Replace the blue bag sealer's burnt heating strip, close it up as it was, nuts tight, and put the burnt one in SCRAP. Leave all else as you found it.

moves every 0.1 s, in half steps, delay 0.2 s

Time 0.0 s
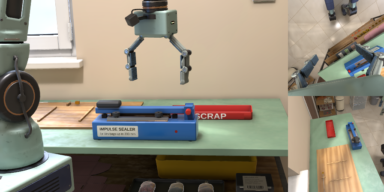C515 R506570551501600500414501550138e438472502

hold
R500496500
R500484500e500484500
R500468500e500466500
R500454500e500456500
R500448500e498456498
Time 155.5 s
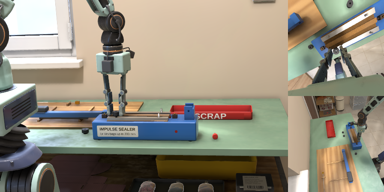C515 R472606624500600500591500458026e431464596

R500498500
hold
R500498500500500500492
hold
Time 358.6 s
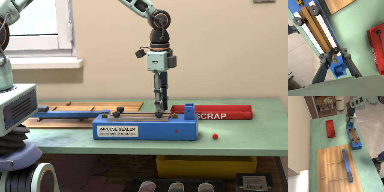C515 R509607632500600500516500599030e440486614

R502498500502388500500
R500500500502388500500
R498500500502388500500
R500500500502390500500
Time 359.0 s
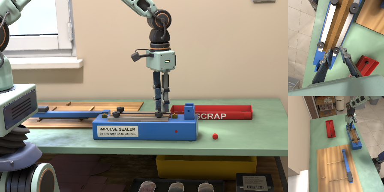C515 R509607632500600500438500578030e444483607

R500500500502390500500
R500500500500390500500e518494476
R500498500500388500500
R500500500502386500500
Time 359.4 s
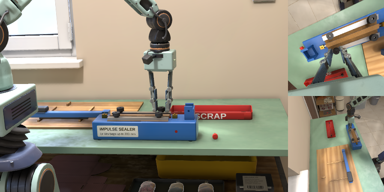C515 R509607632500600500400500507030e449481601

R500500500502388500500
R500500500502388500500
R500500500502388500500
R500500500502390500500
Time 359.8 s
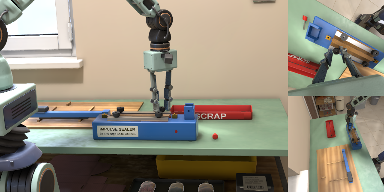C515 R509607632500600500428500430030e453480594

R498500500502388500500
R500500500502394500500e514502477
R500500498500430500500
R500500500500466500482
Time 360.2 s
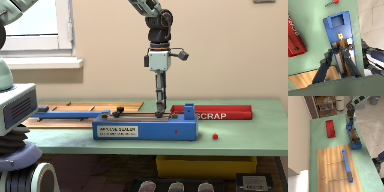C515 R509607632500600500503500400030e458481588

R500500502500488500500
R500500500500494500500
hold
hold
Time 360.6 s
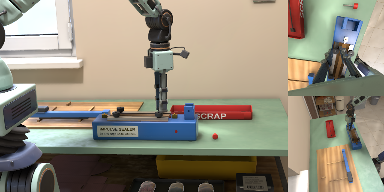C515 R509607632500600500528500404023e458481587

hold
hold
R500502498500544500500
R500502498500586500500
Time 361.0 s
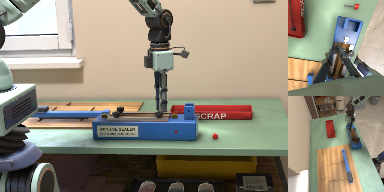C515 R509607632500600500529500404022e458481587

R500502498498606500500
R500502498498604500500
R500502498498606500500
R500502500498604500500
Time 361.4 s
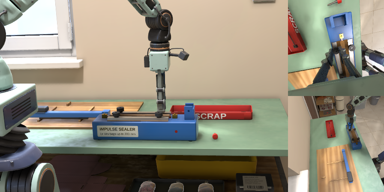C515 R509607632500600501469500405022e455480592

R500502500498606502500
R500502500496604502500
R502502500496604502500
R502502500498606502500
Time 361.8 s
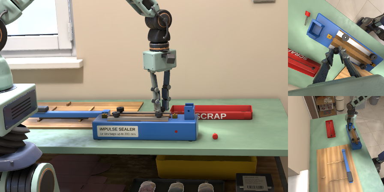C515 R509607632500600501411501454022e450480598

R502502500498604502500
R502502500498604502500
R502502500498602502500
R502502500498604500500e479514534
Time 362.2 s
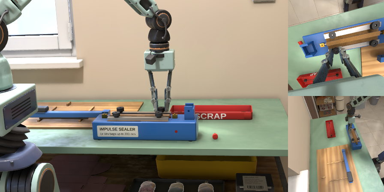C515 R509607632500600500405500530022e446482604

R502502500498606500500
R502502500498604500500
R502502498498604502500
R502502498498604502500
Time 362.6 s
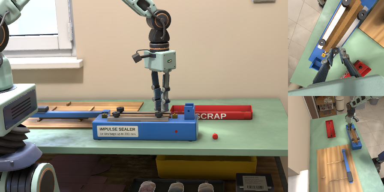C515 R509607632500600501454500589022e442484611

R502502498498606500500
R502502498498598500500e479522532
R502502498498566500500
R502502498498534500500
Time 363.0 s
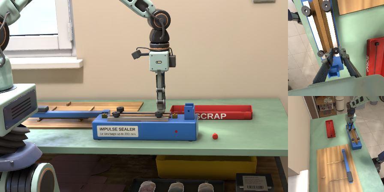C515 R509607632500600501529499596022e438487616

hold
hold
hold
R502502498498528500500
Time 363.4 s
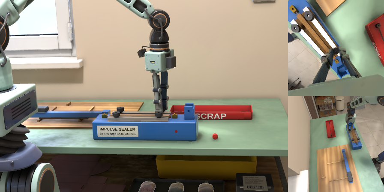C515 R509607632500600501550499586022e437488618

R502502498498556500500
R502502498496566502500
R502502498496562502500
R502502498498544500500
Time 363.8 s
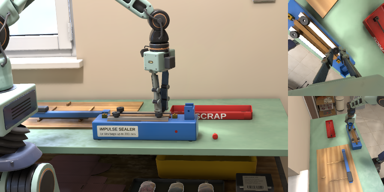C515 R509607632500600501571499570022e435490620

R502502498498526500500
hold
hold
hold
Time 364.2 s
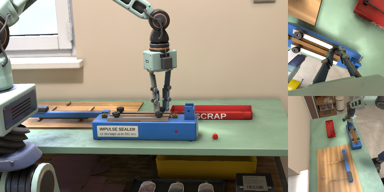C515 R509607632500600500588500548022e435491621

R502502498498522500500
R502502498498542500500
R502502498498538500500
R502502498500524500500
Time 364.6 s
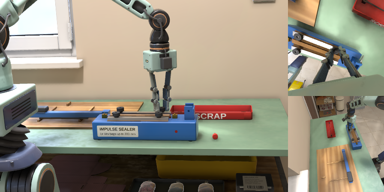C515 R509607632500600500592500538022e434492622

hold
hold
R502502498498504500511
hold
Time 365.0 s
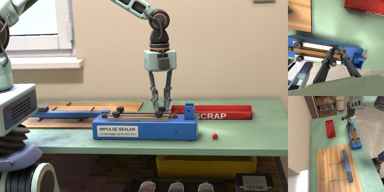C515 R509607632500600501597500525022e434493623

hold
R500502500500500500500
R500498500
R500482500
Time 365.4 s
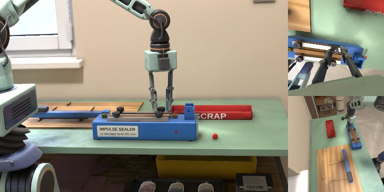C515 R509607632500600500597500524033e434493623

R496464502500492500500
R479458514500454500500
R460462526502414500513
R447474535502394500500e468456485
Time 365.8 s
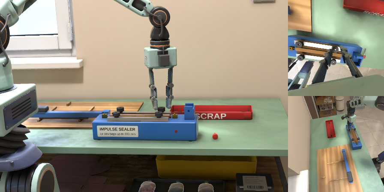C515 R509602632500600500595500530033e432488621

R443486538500394500500
R438496540500392500500
R438498540500390500500
R439500538500392500500
